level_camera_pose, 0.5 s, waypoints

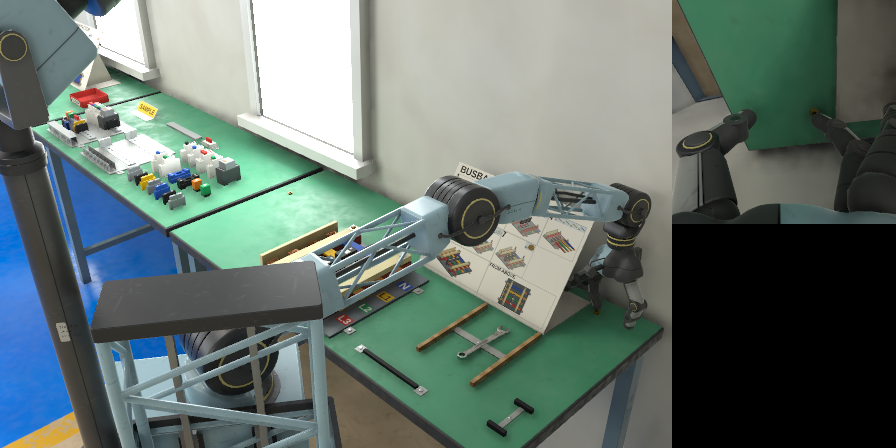R 624 1030 1350, 3 100 -8, -42 9 90, 75, tips 0 -50 176, 30 124 157, 0 48 178, -30 124 157. Base. Camera 1066, -2 49 87, 100 4 0
R656758587503600492458509590075t500500500i500500500m500500500r500500500 B500500500

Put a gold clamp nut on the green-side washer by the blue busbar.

R655759584503600492458509590075r500499500
